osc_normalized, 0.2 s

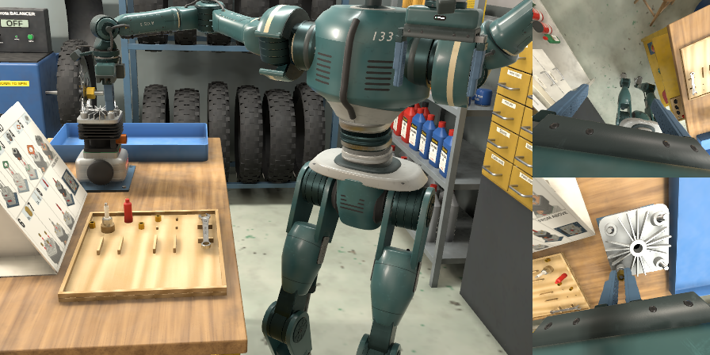R 191 -671 234, -1 0 -100, -79 -61 0, 12. L 345 233 440, 0 0 -100, 0 -100 0, 110. Base. Camera 1278 451 617, -81 -46 -36, -51 86 3

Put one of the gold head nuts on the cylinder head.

[0.000, 0.000, 0.000, -0.001, 0.000, -0.160, 1.00, 0.000, 0.000, 0.000, 0.000, 0.000, 0.000, -1.00, 0.000, 0.000, 0.000]
